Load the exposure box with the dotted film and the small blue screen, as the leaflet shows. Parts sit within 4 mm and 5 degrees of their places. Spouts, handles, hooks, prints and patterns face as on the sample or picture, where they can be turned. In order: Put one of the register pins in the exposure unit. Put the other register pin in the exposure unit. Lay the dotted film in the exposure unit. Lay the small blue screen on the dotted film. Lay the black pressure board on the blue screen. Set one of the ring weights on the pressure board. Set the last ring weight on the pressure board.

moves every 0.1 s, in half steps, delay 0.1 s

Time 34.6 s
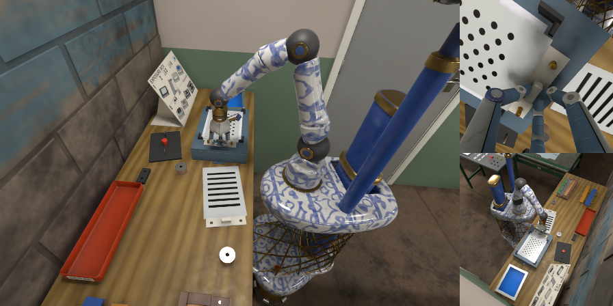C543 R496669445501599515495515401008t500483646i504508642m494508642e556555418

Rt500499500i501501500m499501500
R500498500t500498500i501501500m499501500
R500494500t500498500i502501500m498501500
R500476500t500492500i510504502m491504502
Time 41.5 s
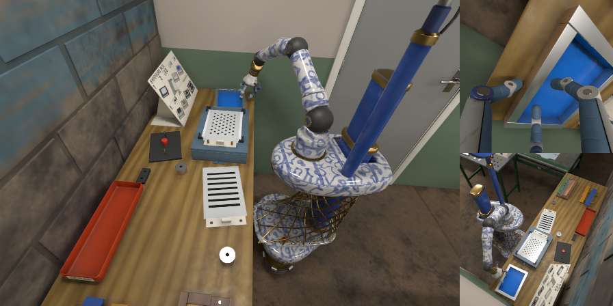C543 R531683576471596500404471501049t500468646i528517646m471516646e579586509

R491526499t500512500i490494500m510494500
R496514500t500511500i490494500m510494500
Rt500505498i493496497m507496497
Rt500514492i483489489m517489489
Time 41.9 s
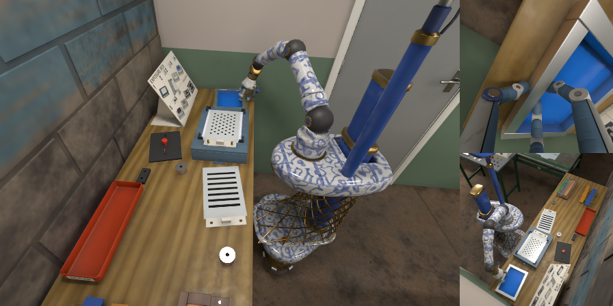C543 R530688576471596500404471501030t500478648i519513648m480513648e578589511

Rt500522487i473482480m527482480
Rt500523487i475483481m525483481
Rt500524487i478482483m522482483
R500498500t500524488i482482486m518482486
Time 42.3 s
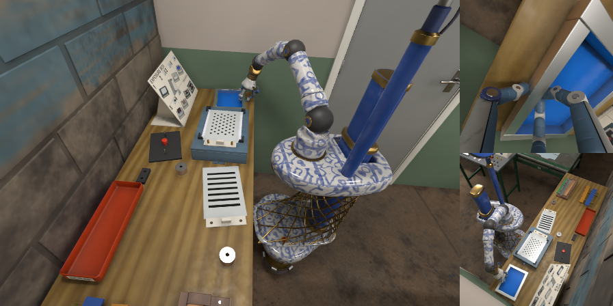C543 R530688576471596500404471501018t500479645i508513642m491513642e578589511

Rm516482486
hold
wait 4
R500496500
hold
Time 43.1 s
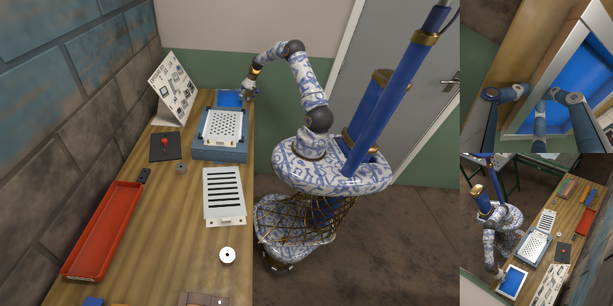C543 R530688576472596500404472501017t500479645i507512642m493513642e578589511

hold
R501478502
R499456503
R493434492500500504500
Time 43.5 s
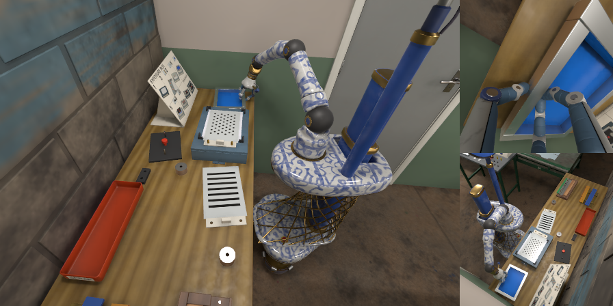C543 R530686576472596500404472501017t500478645i507512643m493512642e578589511

R483422479500500506500
R470416462501500508500
R462420448499502509500
R459428441
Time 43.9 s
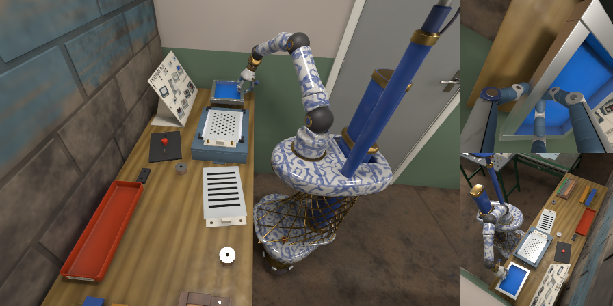C543 R526672572469595501405469501017t500478645i506512642m493512642e579580504

R460432436500502504500
R459436430
R461440425499502503500
R464444422
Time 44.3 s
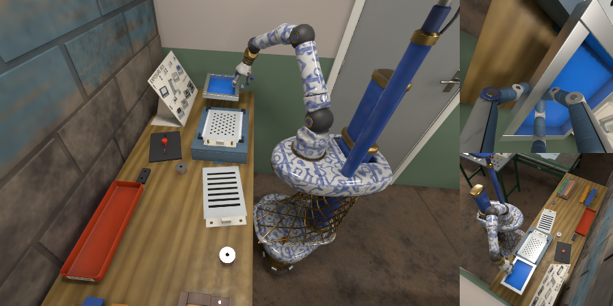C543 R516656557467594501406467502017t500478645i506512642m493512642e578570493

R470446419
R477450416499502503500
R481452410
R487456408501502502500
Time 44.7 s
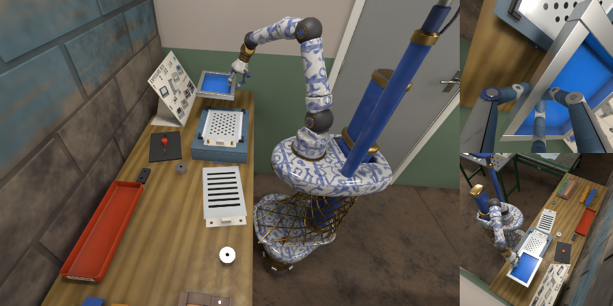C543 R510646540466594502406466504017t500478645i506512642m493512642e579561480

R495462407500502500500
R503470406498502501500
R511474403
R517482403499502503500
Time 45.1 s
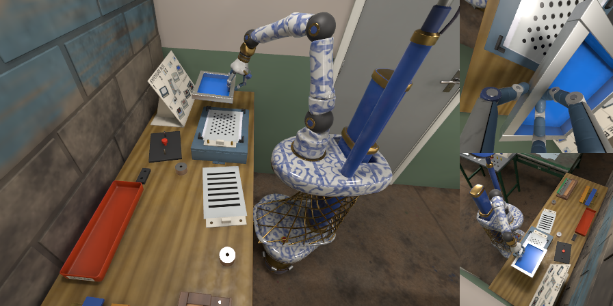C543 R509639520467594502406467506017t500478645i506512642m493512642e583554465

R523492402
R529508406
R533522411500502500500
R533542420
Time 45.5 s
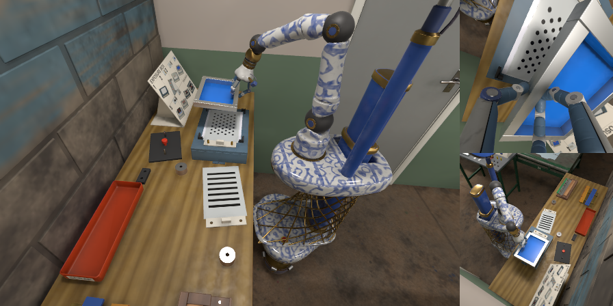C543 R514638502466594503406466507017t500478645i506512642m493512642e592550450

R529558432
R521566455
R515564473498502501500
R507556486
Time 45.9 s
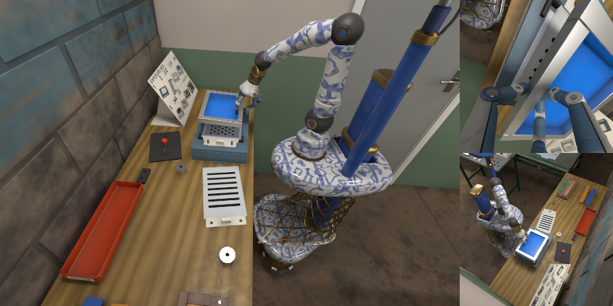C543 R520652487467594503406467508017t500478645i506512642m493512642e596549443

R504542494
R501522497
R502506499
hold
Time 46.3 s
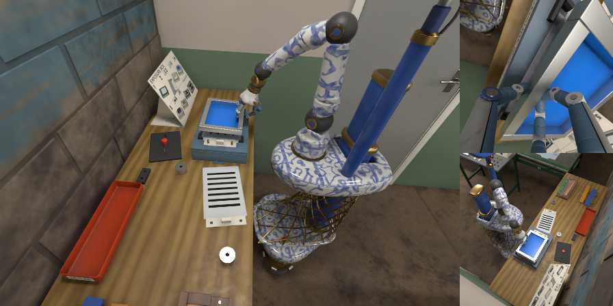C543 R520660486467594503406467509017t500478645i506512642m493512642e593550447

R500496500
hold
R498502501501498502500
R499506503
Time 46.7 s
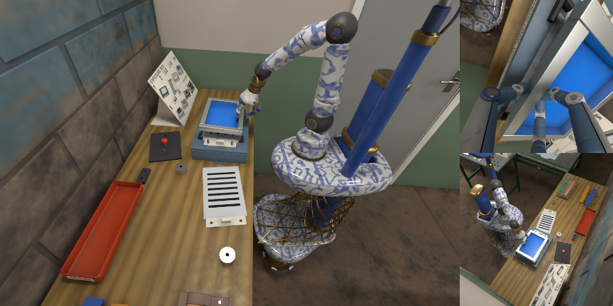C543 R521660486467594503406467509017t500478645i506512642m493512642e593550447

R499508503502498499500
R501508502501498497500
R501508502500498496500
R501508502501500497500
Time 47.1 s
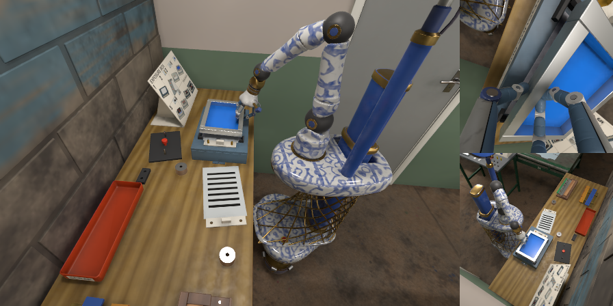C543 R521662486469595503405469507017t500478645i506512642m493512642e591550448

R500508500502500499500
R499510498
R499510498
R500506496
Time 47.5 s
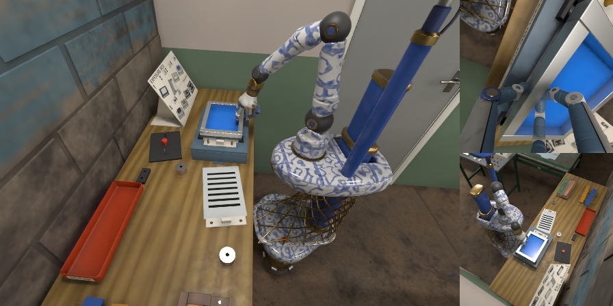C543 R520665486471596503404471507017t500478645i506512642m493512642e589550450

R500502496
R500504496499500503500
R499508498494500502500
R501508502
